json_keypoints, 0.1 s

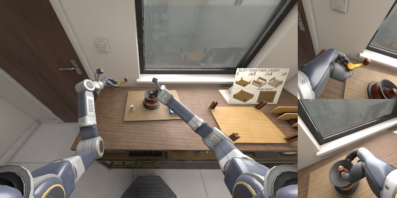R 670 -45 170, 48 53 -70, 74 -67 0, 41, tips 15 19 124, 24 75 125, 6 75 125, -10 40 66, -22 39 60. L 692 231 219, 36 -68 -64, -88 -47 0, 20, tips 16 -28 124, 21 -64 126, 4 -62 125, -12 -57 122, -28 -59 109. Base. Head 0 46. Camera 115 0 667, 69 0 -72, 0 -100 0
{"right": {"points": [611.7, -109.0, 253.3, 647.0, -24.8, 169.6, 692.3, -65.9, 169.7], "thumb": [15.2, 18.8, 123.9], "index": [23.6, 75.0, 125.4], "middle": [6.3, 75.1, 125.1], "ring": [-10.0, 40.1, 65.8], "little": [-21.6, 39.1, 59.6]}, "left": {"points": [649.5, 311.9, 295.9, 674.4, 221.2, 218.7, 709.8, 239.9, 218.6], "thumb": [16.0, -28.3, 124.3], "index": [21.3, -64.1, 126.0], "middle": [4.1, -62.3, 124.7], "ring": [-12.2, -57.3, 122.0], "little": [-27.5, -58.8, 109.4]}, "base": [0.0, 0.0, 0.000], "head": [-0.001, 0.801]}

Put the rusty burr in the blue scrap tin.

{"right": {"points": [620.4, -98.9, 236.8, 658.6, -17.3, 153.2, 698.1, -53.1, 153.2], "thumb": [15.2, 22.8, 123.9], "index": [23.6, 70.0, 125.4], "middle": [6.3, 70.1, 125.1], "ring": [-10.0, 40.2, 65.9], "little": [-21.4, 39.1, 59.7]}, "left": {"points": [649.4, 312.3, 296.2, 680.9, 224.9, 219.2, 703.2, 236.7, 219.1], "thumb": [18.7, -50.4, 117.2], "index": [20.2, -49.0, 121.2], "middle": [4.3, -56.8, 122.7], "ring": [-12.2, -57.8, 121.9]}, "head": [-0.002, 0.801]}
